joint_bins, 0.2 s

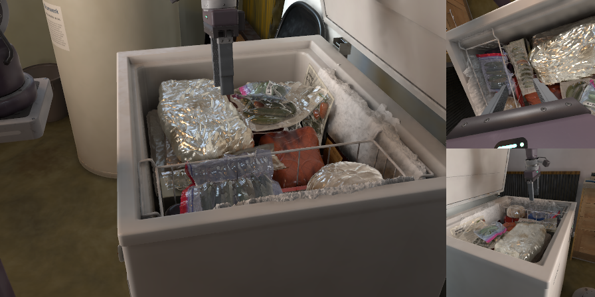R joints -58 55 -58 108 -135 -49 159, 488 135 909, 0 -21 -98, 0 98 -21, 64. Camera 335 -671 1292, 15 82 -55, 98 -19 -2

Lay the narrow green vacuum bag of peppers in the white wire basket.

127 128 128 128 128 128 128 149
